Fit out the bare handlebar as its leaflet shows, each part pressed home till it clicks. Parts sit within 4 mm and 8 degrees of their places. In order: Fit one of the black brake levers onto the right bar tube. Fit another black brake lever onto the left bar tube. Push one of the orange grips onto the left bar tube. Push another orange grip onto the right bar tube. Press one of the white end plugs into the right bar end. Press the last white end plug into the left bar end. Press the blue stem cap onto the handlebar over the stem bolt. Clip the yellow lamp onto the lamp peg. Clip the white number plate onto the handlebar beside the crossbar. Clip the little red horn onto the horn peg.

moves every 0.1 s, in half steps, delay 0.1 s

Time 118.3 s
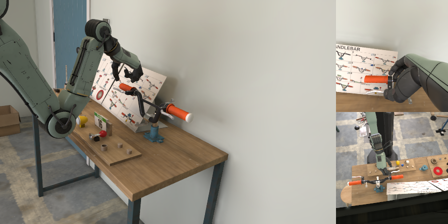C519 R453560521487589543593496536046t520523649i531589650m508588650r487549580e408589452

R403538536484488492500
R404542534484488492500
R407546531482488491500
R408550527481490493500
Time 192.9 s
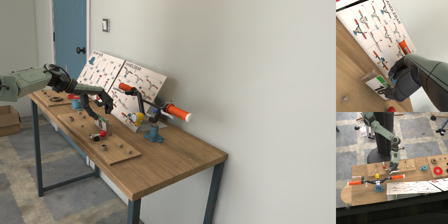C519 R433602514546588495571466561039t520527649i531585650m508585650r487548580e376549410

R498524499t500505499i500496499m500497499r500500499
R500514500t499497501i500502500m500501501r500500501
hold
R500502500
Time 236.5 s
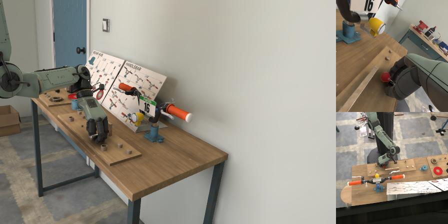C519 R435616487500600502566502425030t520531649i531581650m508581650r487548580e380549426

hold
Rt500504500i500495500m500496500
Rt500506500i500493500m500495500
Ri500493500m500495500
Rt500505500i500493500m500495500
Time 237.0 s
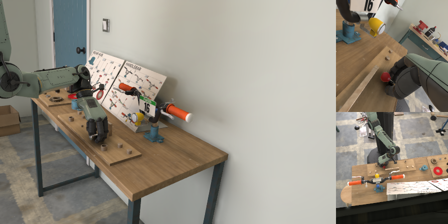C519 R435616487500600502566502425023t520534649i531577650m508577650r487548580e380549426

Rt500505500i500493500m500495500
Rt500505500i500493500m500494500
Rt500502499i500497499m500499499
Rt501514496i498492497m499495497r500500498
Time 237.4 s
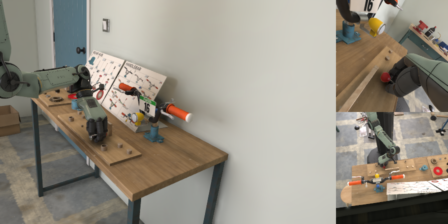C519 R435616487500600502566502425015t520538649i531571651m508573650r487548580e380549426

Rt503526490i497488494m499490494r500500496
Rt504534486i496483493m499486493
R498492499t504532487r500500496
R499476497t503531487m499486493r500500497
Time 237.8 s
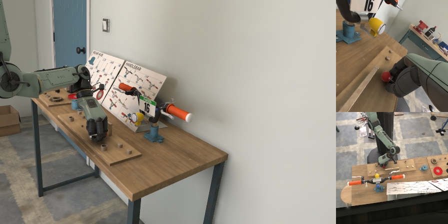C519 R435616487500600502566502425010t520541648i531569650m508571649r487548577e380549426

R499466497r500500497
R499466497i497482493m499486494r500501497
R500470500
R500476500r500501497
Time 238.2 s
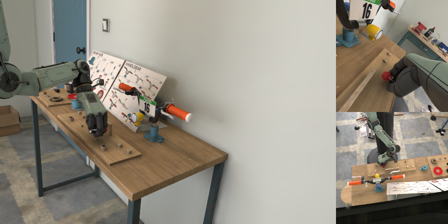C519 R435610486500600502566502425010t520541648i530569650m507571649r487549573e380549425

R500486500
R502492501i497483493r500501497
hold
hold
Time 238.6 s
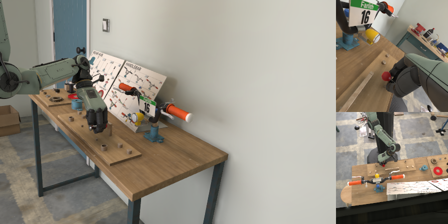C519 R435606487500600502566502425010t520541648i531569650m507571649r487550569e380549425

Rr500501499
Rt502528489i497485494m500487494
Rt501521493i498488496m500490496r500501499
R515484501500498500500
R545456504501496496500
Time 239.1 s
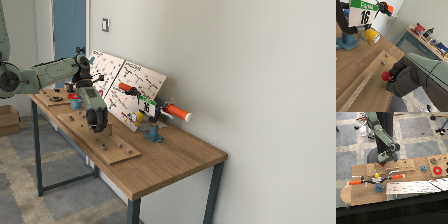C519 R435606487500600502566502425010t519541648i531569650m508571649r487551567e380549425

R567438504502496494500t502522492i497489496
R573434504502494494500t502524491
R573432506500494494500t503527490i497487495m500488495
R572434508500496494500t503530488i497485494m500486494
